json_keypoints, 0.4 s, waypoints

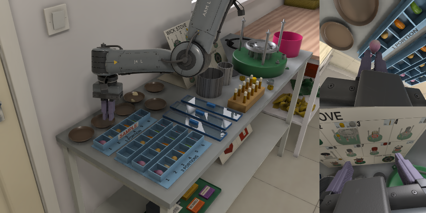R 349 -278 255, 48 -7 -87, 8 -99 12, 94. L 372 419 90, -8 18 -98, -89 -46 -1, 12. Base. Camera -356 1075 739, 51 -67 -53, -80 -60 0
{"right": {"points": [291.8, -269.1, 360.4, 344.9, -221.2, 248.5, 353.8, -334.0, 262.5]}, "left": {"points": [381.6, 396.8, 207.3, 357.5, 411.5, 89.6, 385.7, 426.0, 89.9]}, "base": [0.0, 0.0, 0.000]}

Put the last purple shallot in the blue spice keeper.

{"right": {"points": [291.8, -268.7, 360.5, 345.0, -220.9, 248.5, 353.9, -333.7, 262.6]}, "left": {"points": [304.4, 419.1, 205.8, 301.7, 454.0, 90.0, 329.6, 443.0, 89.9]}, "base": [-0.1, -0.1, 0.000]}
